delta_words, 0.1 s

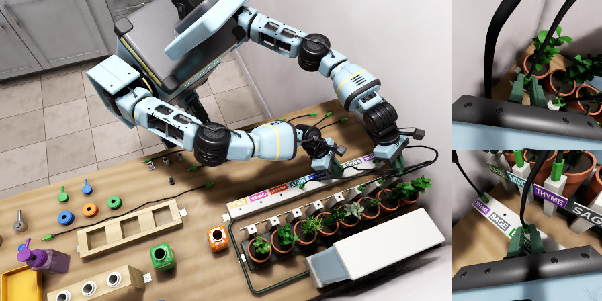R 411 908 416, 69 67 -27, -37 0 -93, 13. L 583 842 390, 52 67 -53, -72 0 -70, 13. Base. Camera 1833, 2 88 48, 100 -2 0

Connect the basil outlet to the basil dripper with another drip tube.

R down 20 tipaway 1 tipleft 1 close 13 L down 26 tipaway 2 tipleft 1 close 13 B500500500
